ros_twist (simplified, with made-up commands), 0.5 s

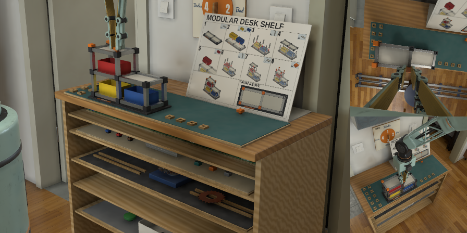R 697 267 222, 0 0 -100, 0 -100 0, 17. Camera -450 -1080 558, 69 65 -32, 69 -73 -1

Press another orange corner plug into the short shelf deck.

twist: {linear: {x: 0.000, y: -0.001, z: -0.036}, angular: {x: 0.00, y: 0.00, z: 0.00}}
gripper: {position: 0.000}
